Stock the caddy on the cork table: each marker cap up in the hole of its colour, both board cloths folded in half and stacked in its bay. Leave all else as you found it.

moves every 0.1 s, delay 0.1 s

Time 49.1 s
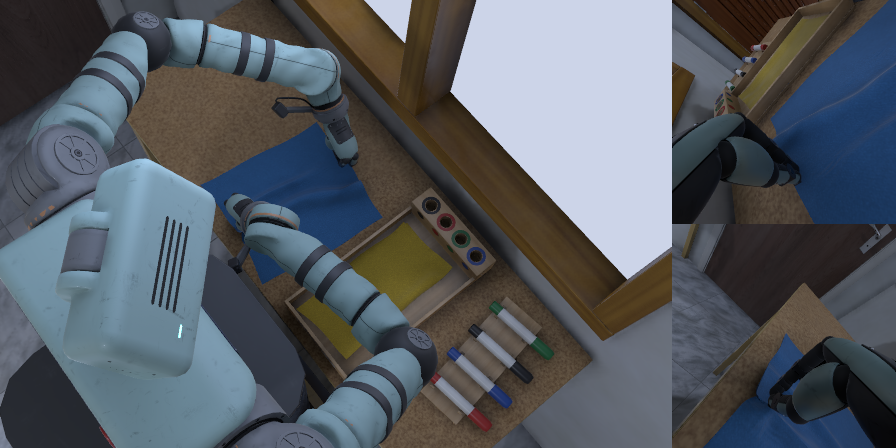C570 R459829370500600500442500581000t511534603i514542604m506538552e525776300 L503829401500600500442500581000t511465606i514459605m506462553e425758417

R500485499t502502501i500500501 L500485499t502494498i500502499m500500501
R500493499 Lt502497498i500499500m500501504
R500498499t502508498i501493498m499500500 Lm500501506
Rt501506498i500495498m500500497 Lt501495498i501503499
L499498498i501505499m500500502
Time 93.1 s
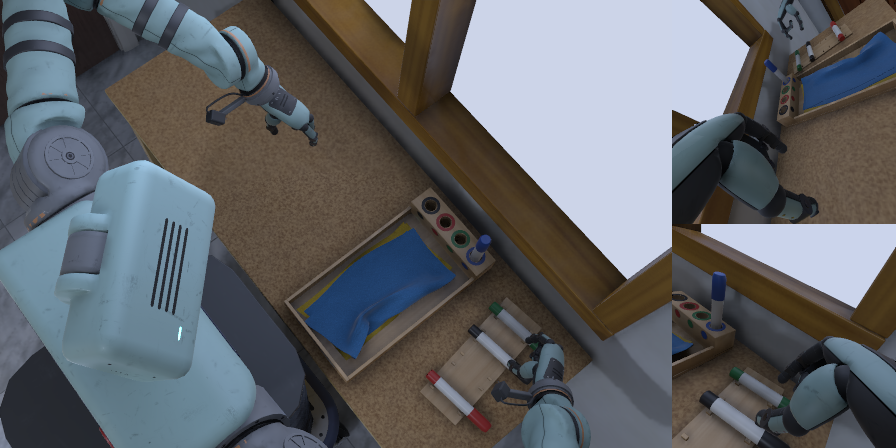C570 R577813310467589532563495577022t513516605i513564606m505536562e553735220 L483794396500600500405500530036t512494605i513427606m505464562e396721423

R524516501508504513500
R522517504507504511500
R517515507505503508500
R509509507
R502502503
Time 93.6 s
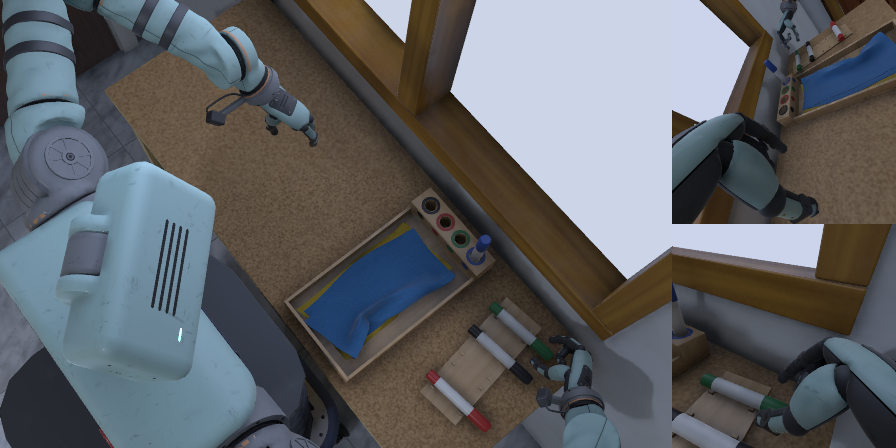C570 R588822312453577544568500573022t513516605i513564606m505536562e550756226 L483794396500600500405500530036t512494605i513427606m505464562e396721423

R499498500
hold
hold
hold
R499498501
R499498502
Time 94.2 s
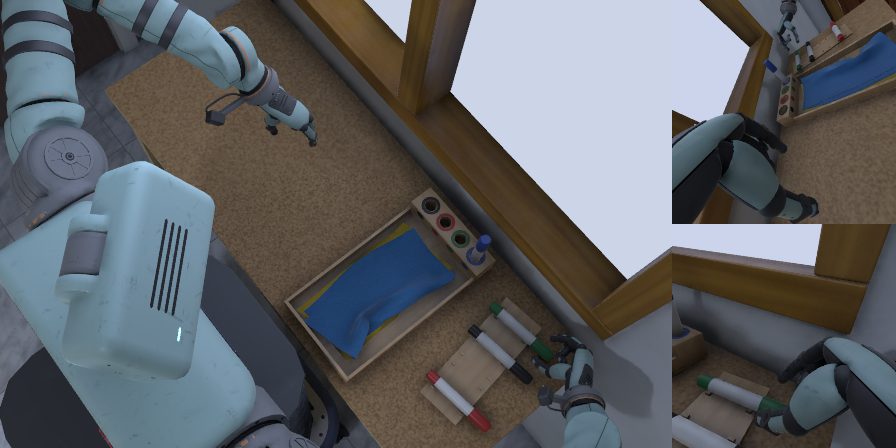C570 R589822313454577544569500573022t513516605i513564606m505536562e550757227 L483794396500600500405500530036t512494605i513427606m505464562e396721423

hold
hold
R498506503
R497514506
R498517505e500512512
